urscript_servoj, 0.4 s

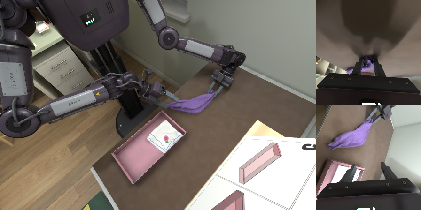R joints 39 40 -92 117 9 -52 -32, 418 35 172, 62 43 -66, 54 38 75, 73. L joints 30 -4 53 53 19 -101 27, 479 300 28, -2 -67 -74, 100 -3 0, 31. Torso joints 825. Base. Camera 696 -196 736, -46 28 -84, 68 72 -14
servoj([0.6888, 0.6899, -1.6097, 2.0427, 0.1537, -0.9053, -0.5638]) # right
rq_move(85) # right
servoj([0.5323, -0.0628, 0.9272, 0.9220, 0.3399, -1.7675, 0.4743]) # left
rq_move(182) # left
set_torso([0.825])
set_base([0.000, 0.000, 0.0000])

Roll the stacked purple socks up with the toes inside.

servoj([0.7805, 0.7088, -1.7774, 2.0118, 0.3833, -0.7984, -0.9038]) # right
rq_move(70) # right
servoj([0.5306, -0.0646, 0.9283, 0.9229, 0.3400, -1.7646, 0.4736]) # left
rq_move(231) # left
